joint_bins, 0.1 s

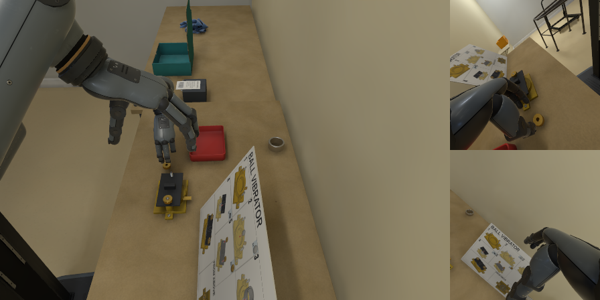R joints 75 73 -30 112 -101 101 -129, 483 -148 473, 0 0 -100, 100 0 0, 96, tips 17 -13 122, 29 106 123, 6 107 125, -18 107 121. L joints 11 71 -28 116 97 -61 -59, 437 243 72, 0 0 -100, -5 100 0, 40, tips 17 -19 123, 26 -75 125, 6 -75 124, -13 -41 64. Torso joints 753. Base. Camera 553 -529 778, 9 73 -68, 99 -12 -1

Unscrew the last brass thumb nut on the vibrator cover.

128 128 128 128 128 128 128 255 128 128 128 128 128 128 128 128 128 128 128 128 140 122 123 126 131 113 118 107 128 128 128 128 128 128 128 128 128 128 128 128 128 128 128 128
